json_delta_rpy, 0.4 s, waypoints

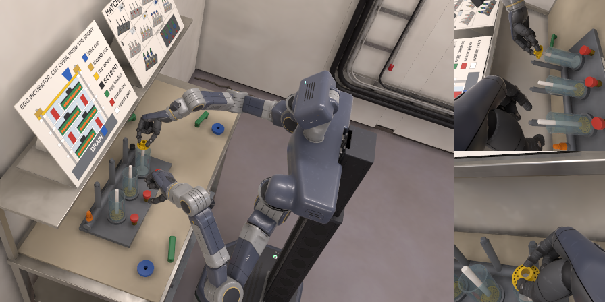R 583 40 1059, 8 64 -76, 99 -13 -2, 7, tips 15 30 124, 16 60 126, 7 44 68, -9 40 60, -20 38 54. L 461 273 1113, 57 11 -81, -44 88 -18, 25, tips 14 -19 124, 15 -75 126, 7 -44 74, -10 -40 66, -21 -39 60. Base. Camera 185 1097 2344, 6 -66 -75, -94 -28 17

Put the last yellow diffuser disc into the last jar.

{"right": {"position": {"x": -0.4, "y": -0.1, "z": -4.7}, "grip": 0.00, "thumb": {"thumb_x": 0.9, "thumb_y": 12.4, "thumb_z": -3.2}, "index": {"index_x": 1.9, "index_y": -12.0, "index_z": -4.1}, "middle": {"middle_x": -0.1, "middle_y": -0.1, "middle_z": 0.5}, "ring": {"ring_x": -0.2, "ring_y": 0.2, "ring_z": -0.1}, "little": {"little_x": 0.6, "little_y": -0.2, "little_z": -0.1}}, "left": {"position": {"x": 0.1, "y": 0.1, "z": -0.1}, "rotation": {"roll": 0.1, "pitch": 0.0, "yaw": 0.0}, "grip": 0.25, "thumb": {"thumb_x": 0.1, "thumb_y": -0.1, "thumb_z": 0.0}, "index": {"index_x": 0.0, "index_y": 0.1, "index_z": 0.0}, "middle": {"middle_x": 0.0, "middle_y": -0.1, "middle_z": -0.3}, "little": {"little_x": 0.3, "little_y": 0.0, "little_z": 0.2}}}
